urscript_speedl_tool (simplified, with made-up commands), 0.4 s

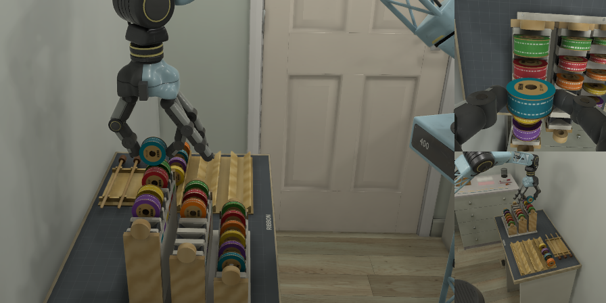R -143 469 969, 0 100 1, 100 0 -3, 46, tips 0 -36 176, 30 95 176, 0 34 178, -30 108 170. Base. Camera 727, 0 44 90, 100 0 0

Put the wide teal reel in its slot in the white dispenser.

speedl(in_tool([-0.242, -0.003, -0.003, 0.00, 0.00, 0.00]), a=5)
rq_move(203)
set_thumb([0.000, 0.000, 0.000])
set_index([0.000, 0.000, 0.000])
set_middle([0.000, 0.000, 0.000])
set_ring([0.000, 0.000, 0.000])
set_base([0.000, 0.000, 0.000])
